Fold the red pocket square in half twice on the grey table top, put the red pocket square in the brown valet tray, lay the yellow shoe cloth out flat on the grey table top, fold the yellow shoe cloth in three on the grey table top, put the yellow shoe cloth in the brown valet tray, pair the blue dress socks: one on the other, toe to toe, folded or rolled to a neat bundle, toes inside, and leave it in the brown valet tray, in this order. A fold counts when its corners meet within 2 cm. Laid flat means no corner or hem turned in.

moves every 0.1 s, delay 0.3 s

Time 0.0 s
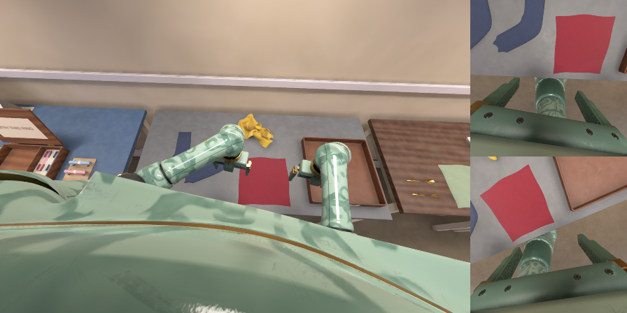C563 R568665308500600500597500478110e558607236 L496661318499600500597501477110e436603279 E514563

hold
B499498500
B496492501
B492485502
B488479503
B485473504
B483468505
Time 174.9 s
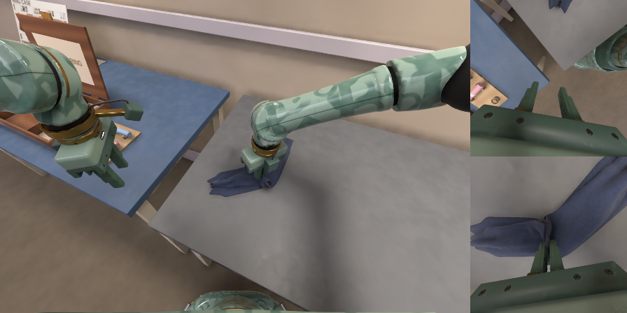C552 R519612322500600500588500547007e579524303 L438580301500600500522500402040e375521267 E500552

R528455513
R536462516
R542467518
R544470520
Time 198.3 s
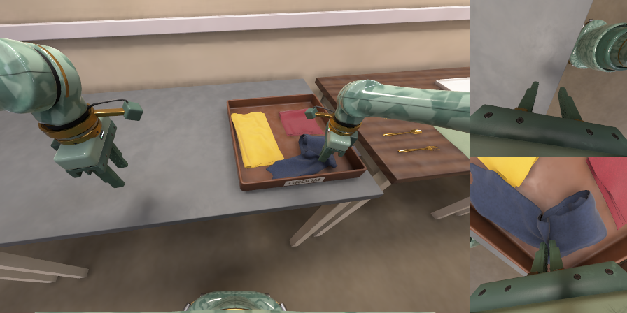C552 R569610337500600500534500594006e615535284 L438580301500600500522500402040e375521267 E500552

R500485500
R500494500
R500499500
hold
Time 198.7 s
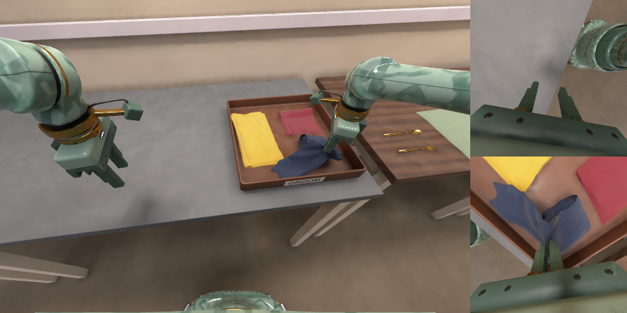C552 R569599337500600500534500594006e616530284 L438580301500600500522500402040e375521267 E500552

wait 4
R500496500
R499481501
R499464502
R498455501
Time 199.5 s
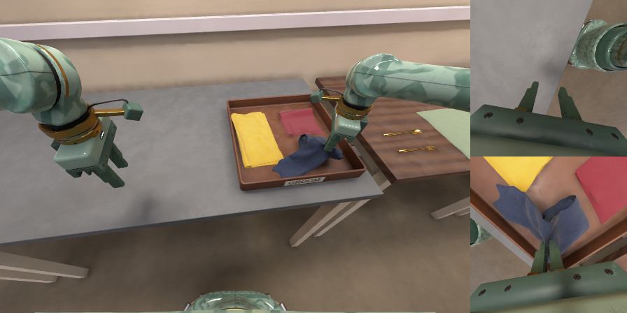C552 R569599337500600500534500594006e616530284 L438580301500600500522500402040e375521267 E500552

R498454502
R498455502e495475499
R498456503e493474500
R497455502
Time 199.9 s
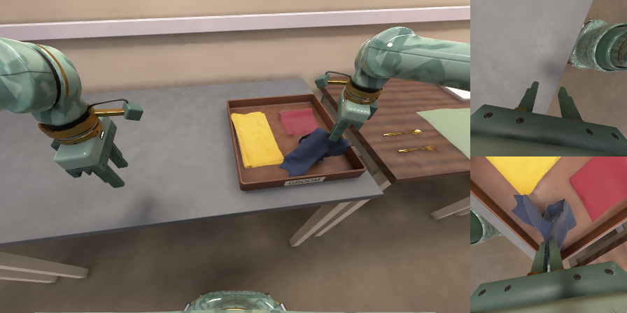C552 R569586338500600500534500594006e616524283 L438580301500600500522500402040e375521267 E500552

R497455502
R498455502
R498458502
R498474501
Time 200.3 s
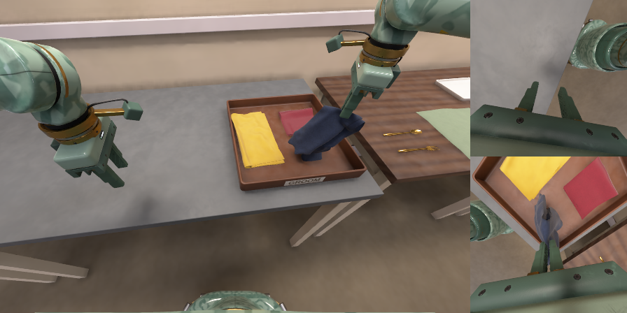C552 R568567339500600500534500594006e613513283 L438580301500600500522500402040e375520267 E500552

R499491500
R501499500
hold
hold
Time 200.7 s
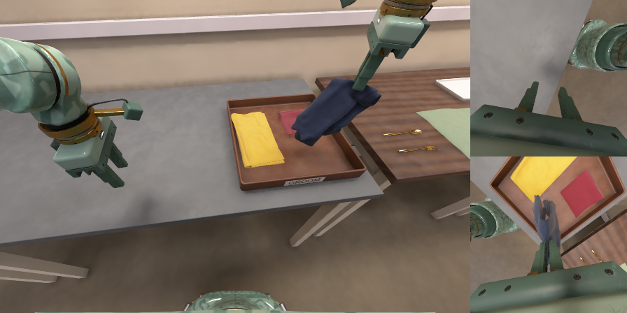C552 R567551340500600500534500594006e610505282 L438580301500600500522500402040e375521267 E500552

hold
hold
hold
hold
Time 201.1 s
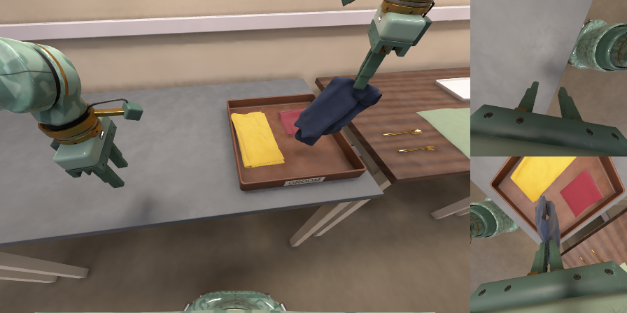C552 R567550340500600500534500594006e609505282 L438580301500600500522500402040e375520267 E500552

hold
hold
hold
hold
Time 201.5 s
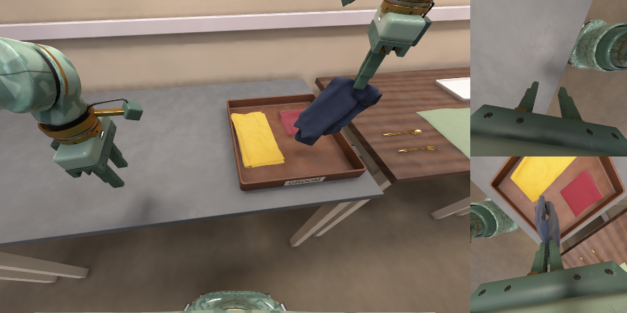C552 R567551340500600500534500594006e609505282 L438580301500600500522500402040e375520267 E500552

hold
hold
hold
hold
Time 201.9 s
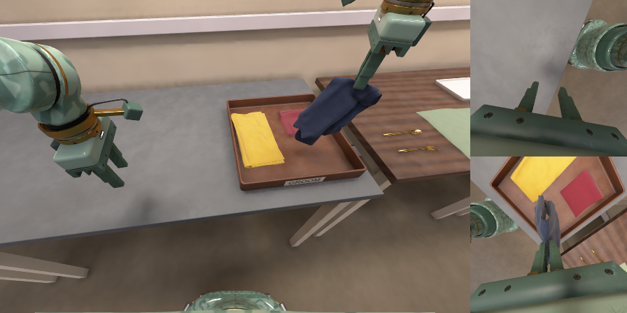C552 R567551340500600500534500594006e609505282 L438580301500600500522500402040e375520267 E500552

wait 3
B501505500
B503516500
B506530499
B509543499
B511552499
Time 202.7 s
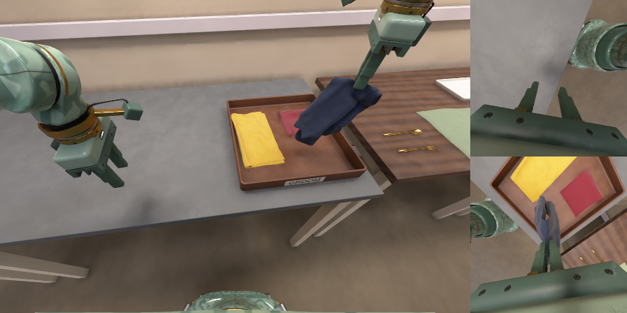C552 R567551340500600500534500594006e609505282 L438580301499600500522500402040e374521267 E500552

B512557499
B512557499
B512554499
B510547500
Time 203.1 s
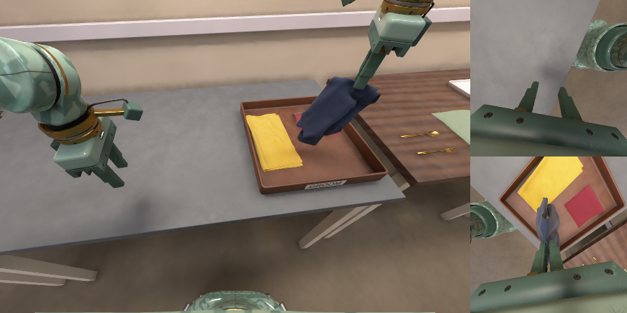C552 R567551340500600500534500594006e609505282 L438580301499600500522500402040e375520267 E500552

B508536500
B505522500
hold
hold
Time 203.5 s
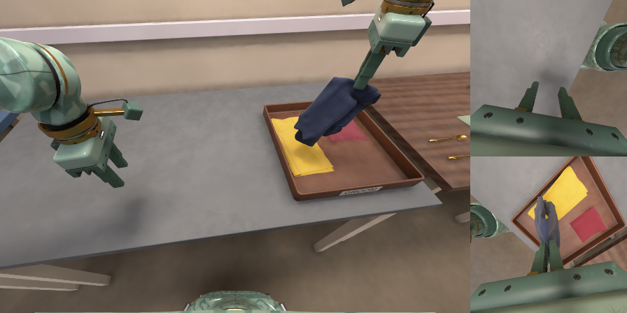C552 R567551340500600500534500594006e610505282 L438580301500600500522500402040e375520267 E500552

hold
hold
hold
hold
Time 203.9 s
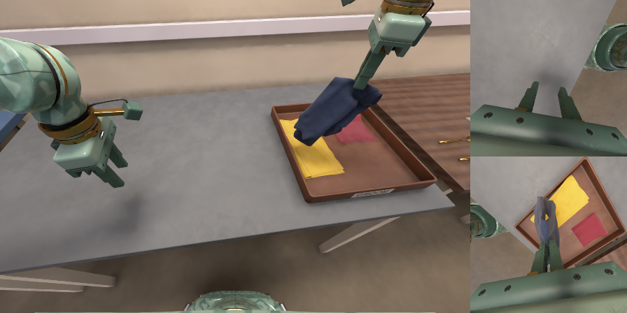C552 R567551340500600500534500594006e609505282 L438580301500600500522500402040e374521267 E500552

hold
hold
hold
hold
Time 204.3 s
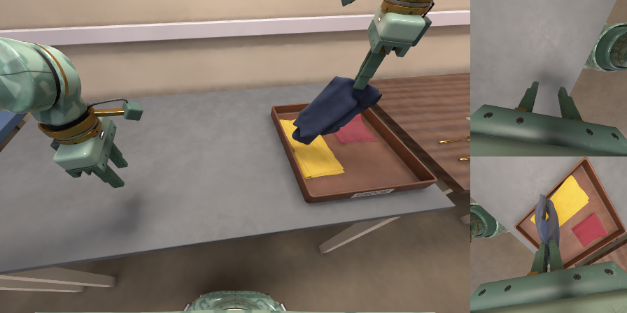C552 R567551340500600500534500594006e609505282 L438580301500600500522500402040e375521267 E500552

hold
hold
hold
hold
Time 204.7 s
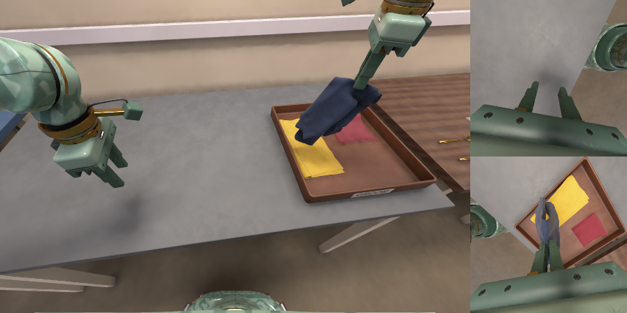C552 R567551340500600500534500594006e609505282 L438580301500600500522500402040e375520267 E500552

R483496485500497500500
R465492470500494500500
R457490463500493500500
R458492463500494500500
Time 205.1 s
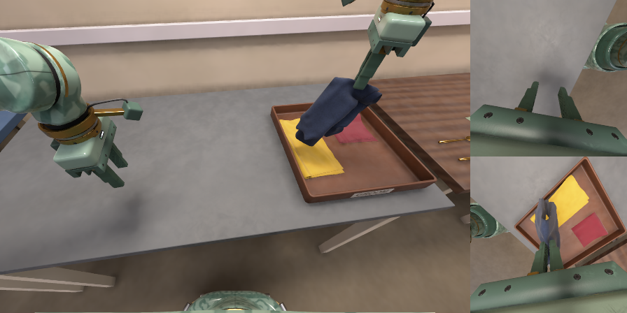C552 R567551340500600500534500594006e609505282 L438580301500600500522500402040e375520267 E500552

R459496464500494500500
R458500463500494500500
R457504463499495501500
R458508463499496501500
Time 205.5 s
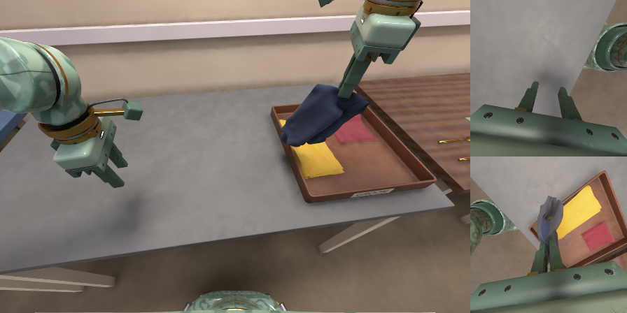C552 R551548327500600500526500597006e607500281 L438580301500600500522500402040e375521267 E500552

R459510464499496501500
R459511464500497501500
R458512463500497501500
R460514466499497500500
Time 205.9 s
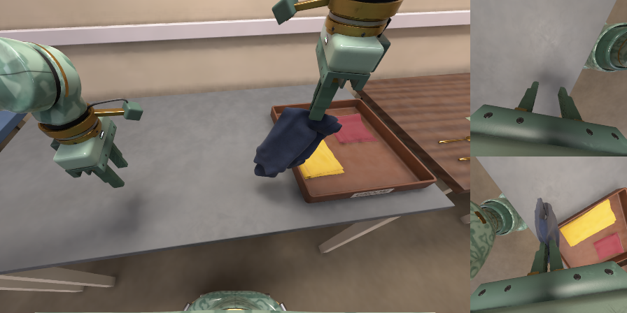C552 R533549311500600500518500598006e600495284 L438580301500600500522500402040e375521267 E500552

R467520480499497500500
R477527496499497501500
R489532514
R499534527
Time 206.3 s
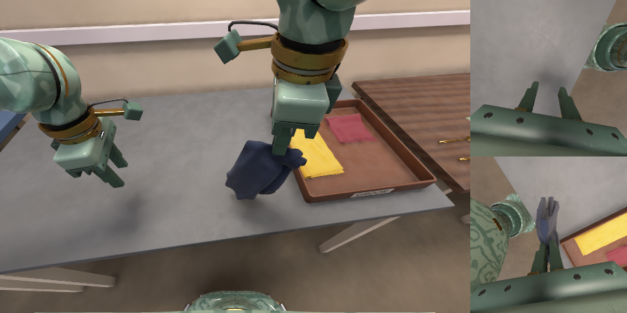C552 R516555296501600500514500599006e587492288 L438580301500600500522500402040e375520267 E500552

R503534534
R504535536
R505535536
R505535536
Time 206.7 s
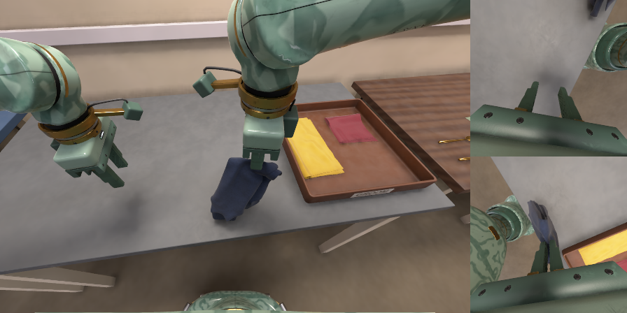C552 R510568300501600499511501599006e581500295 L438580301500600500522500402040e375520267 E500552

R505535536
R504535536
R504535536
R504535536
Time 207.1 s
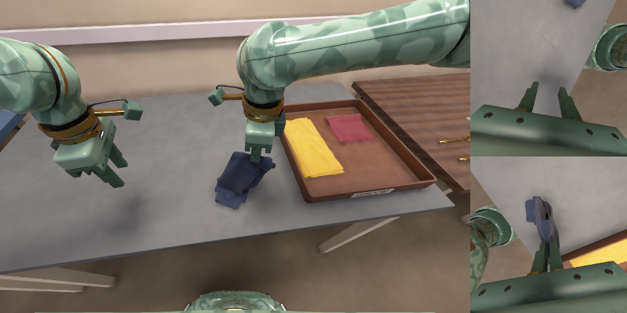C552 R512583315500600499511501599006e581513300 L438580301500600500522500402040e375520267 E500552

R505535536
R505535535
R505535535
R505533534501501500516
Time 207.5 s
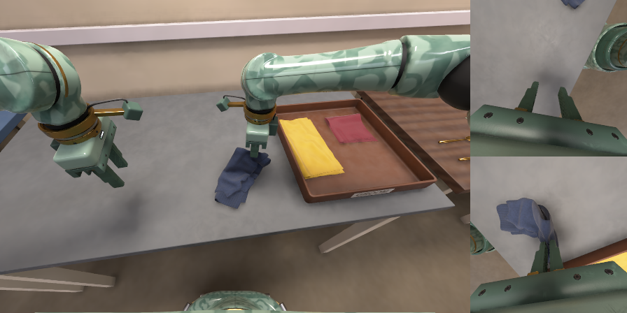C552 R513597331500600499511501599006e578526304 L438580301500600500522500402040e375520267 E500552

R504520523
R502506511501500500523
R501498506
R500494504
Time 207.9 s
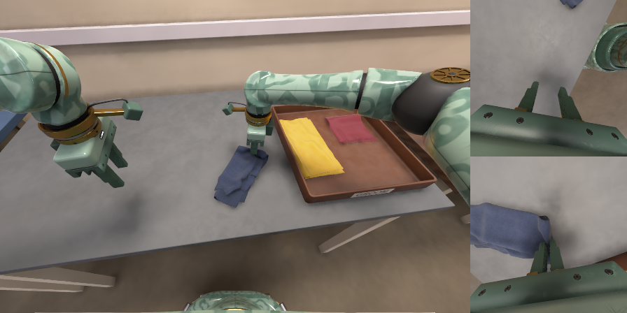C552 R515612345500600499511501599021e572538305 L438580301500600500522500402040e375520267 E500552

R499477500e503483500
R497460492e508471499
R492465474501500500500e512472498
R487481458e512479497
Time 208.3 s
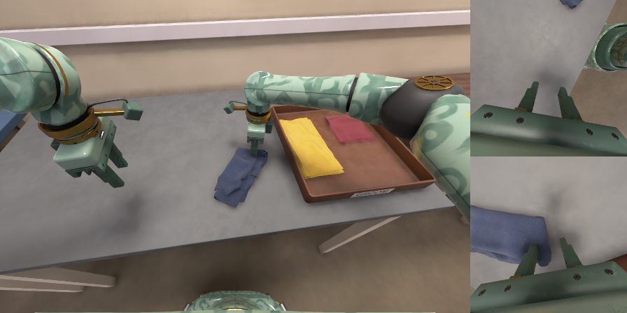C552 R516613349500600499511501599044e570539305 L438580301500600500522500402040e375521267 E500552

R484491450
R483493448
R483494447
R484495450
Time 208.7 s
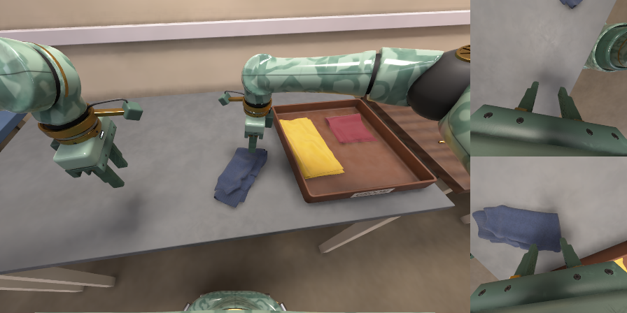C552 R512600339500600501511499599044e574529305 L438580301500600500522500402040e375521267 E500552

R490497468
R496499488
hold
hold
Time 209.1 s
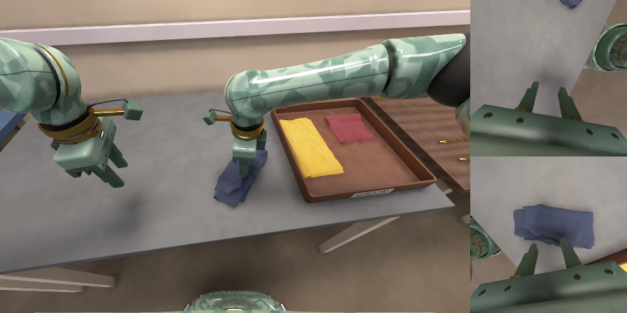C552 R505598318500600501511499599044e574523304 L438580301500600500522500402040e375521267 E500552

hold
hold
hold
R499499500
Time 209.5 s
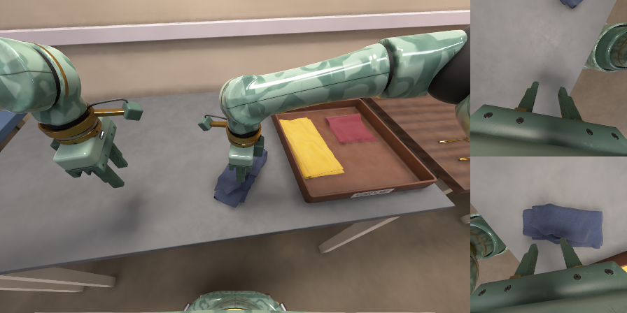C552 R504598315500600500511500599044e573522304 L438580301500600500522500402040e375521267 E500552

hold
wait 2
R492513502500508500500
R484526505500515500497
R480531506500518500500
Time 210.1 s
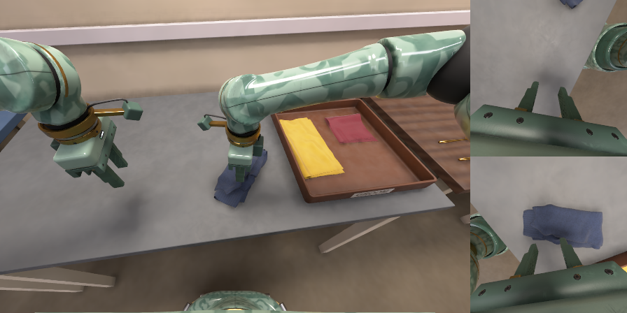C552 R504597315500600500511500599044e573522304 L438580301500600500522500402040e375520267 E500552

R480530506501518500500
R484529504501515500500
R488526503501512501500
R494516502500507501500
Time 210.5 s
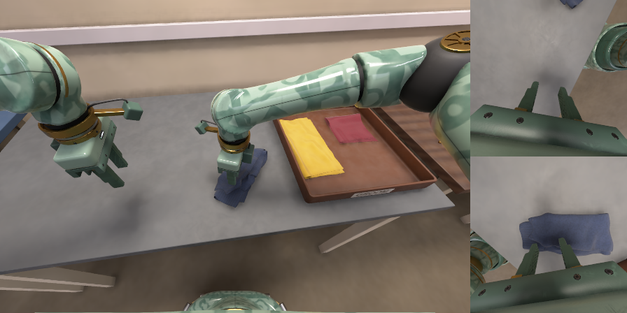C552 R499606317500600499528501596041e566527305 L438580301500600500522500402040e375520267 E500552

R498505501500502501497
R499502500500500500490
hold
R500502499500500500497
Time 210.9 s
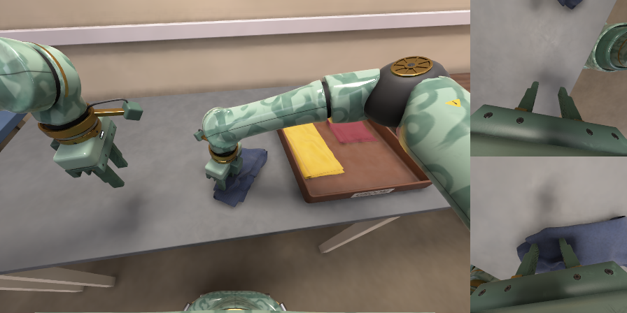C552 R493616318500600499545500590041e559533306 L438580301500600500522500402040e375520267 E500552

hold
R500502499500500501490
hold
R500503498500500501491
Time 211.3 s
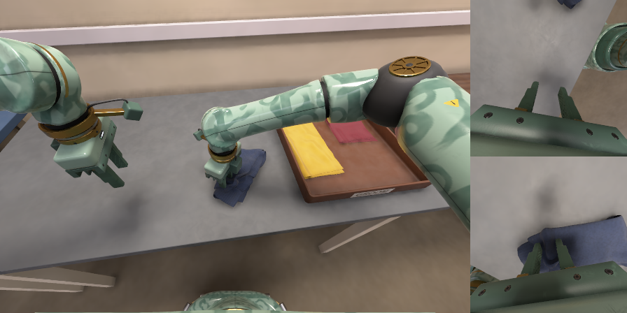C552 R493616319501600500545500589029e559533306 L438580301500600500522500402040e375521267 E500552

hold
R500502498499499500495
R500502498499499500495
R500503499
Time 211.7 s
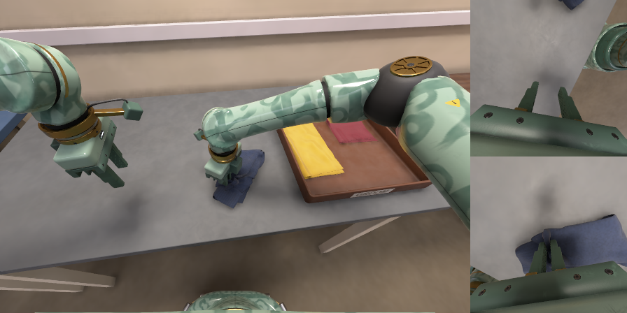C552 R493616319500600501545499589010e559533306 L438580301500600500522500402040e375521267 E500552

hold
R500502499
hold
hold
R504490502500497500500
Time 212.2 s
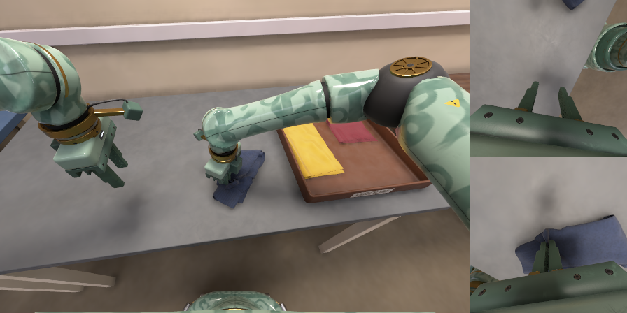C552 R493616319500600500544500590004e559533306 L438580301500600500522500402040e375521267 E500552

R508480505500493500500
R514478505500489500500
R518484501499487500500
R519497496500488500500
R517510492500490500500
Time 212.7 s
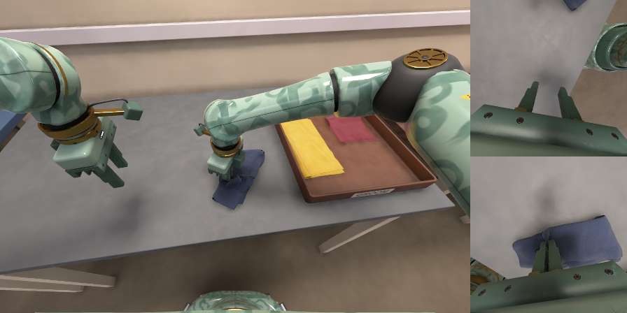C552 R496611320500600500538500592004e561531306 L438580301500600500522500402040e375520267 E500552

R509517490500494500500
R501518491500498500511
R498512494
R498504496500500500521
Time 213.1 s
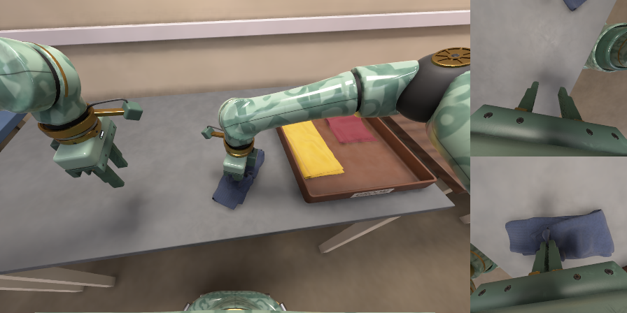C552 R503611318500600500523500597004e569531305 L438580301500600500522500402040e375521267 E500552

R499500497
R500496498500500500503
R502479503
R506462512500501500511
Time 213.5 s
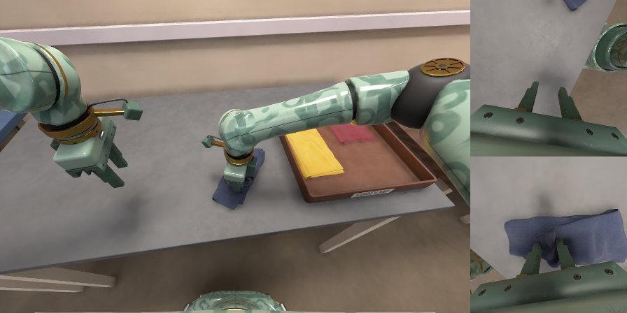C552 R502616316500600500522500598030e569534306 L438580301500600500522500402040e375521267 E500552

R513465527500502500500
R520480542499503500512
R523488549499504500500
R522490547500504500500
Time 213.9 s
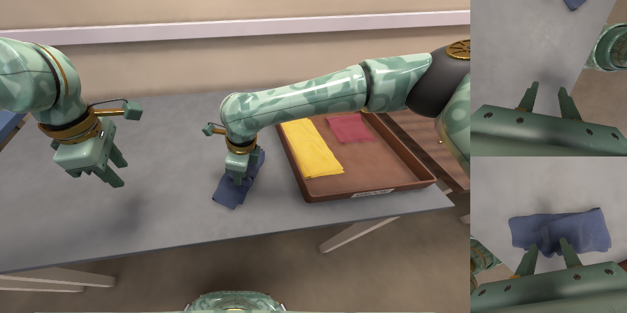C552 R504605319500600500523500597044e571528305 L438580301500600500522500402040e375521267 E500552

R514493529
R505497510
hold
hold
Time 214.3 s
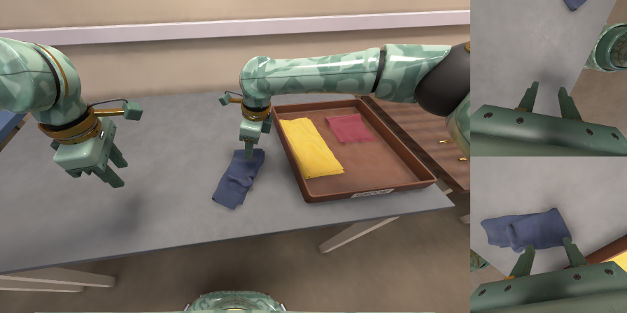C552 R513600339500600499528501596056e574527304 L438580301500600500522500402040e375520267 E500552

R497513508500500500496
R494527517500499500492
R493533520500498500500
R493531519501498500500
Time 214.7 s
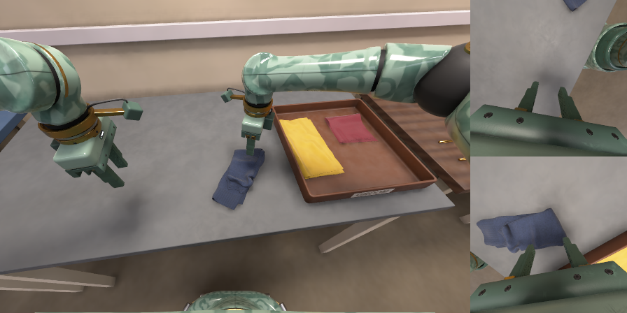C552 R513600340500600500528500596056e574528305 L438580301500600500522500402040e375521267 E500552

R495526512
R498520505501499500488
R499511501e495504500
R499504498500500500488
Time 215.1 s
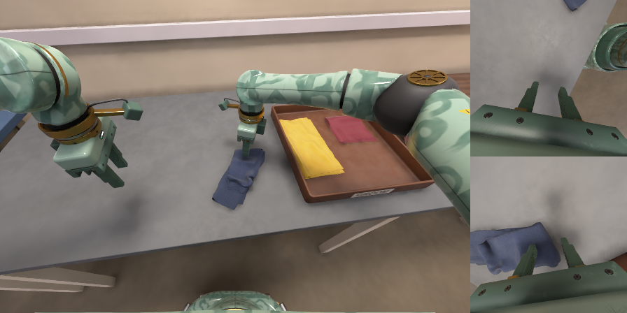C552 R510613348500600499525501597048e567538306 L438580301500600500522500402040e375520267 E500552

R499505497
R499505497501500500490
R499505495501500500490
R499505496500500500493
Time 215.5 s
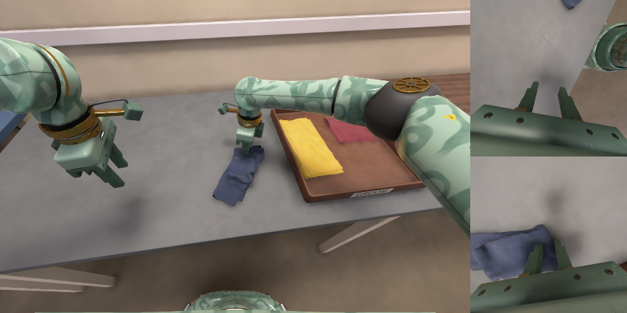C552 R510616349500600499525501597024e564540306 L438580301500600500522500402040e375521267 E500552

R499505495500500500493
R499505496
hold
R500505497
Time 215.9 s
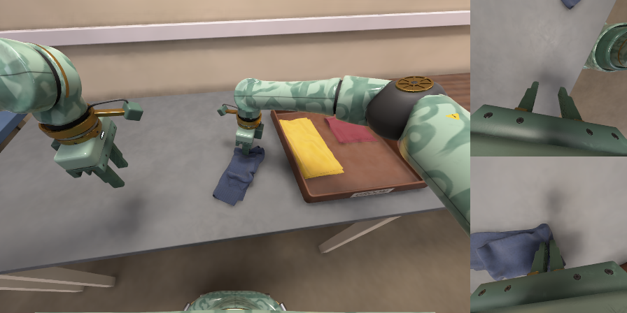C552 R509616347500600500525500597006e565540306 L438580301500600500522500402040e375521267 E500552

hold
hold
hold
R500492496
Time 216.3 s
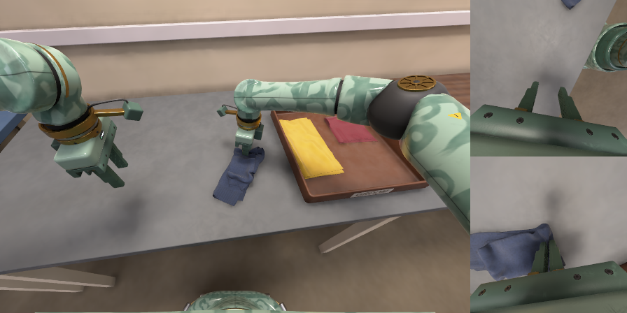C552 R509616347500600500525500597006e565540306 L438580301500600500522500402040e375521267 E500552

R499479494
R498470493500500500495
R498468493
R499468494
R499471495
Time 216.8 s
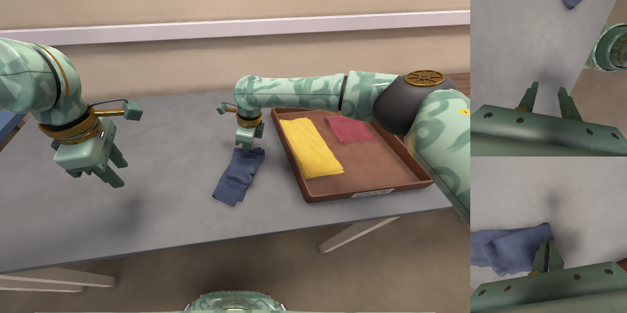C552 R509612345500600500525500597005e566537306 L438580301500600500522500402040e375521267 E500552

R499482497
R500493498
hold
hold
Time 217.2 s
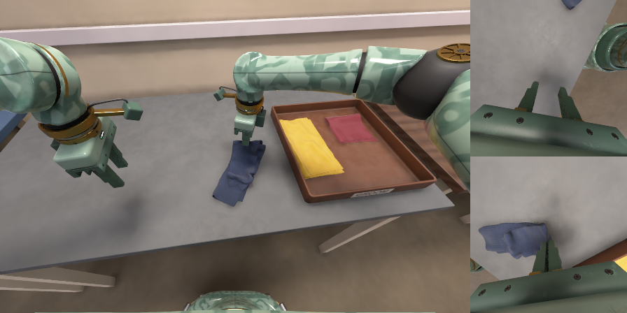C552 R508599343500600500525500597003e569529305 L438580301500600500522500402040e375521267 E500552

hold
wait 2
R501514504
R502528509
R503534510
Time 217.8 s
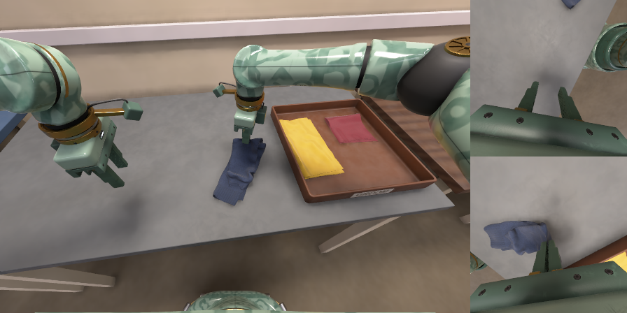C552 R508598343500600500525500597003e569528305 L438580301500600500522500402040e375521267 E500552

R503532509
R501528504e494515500
R500522500500500500513
R500513500
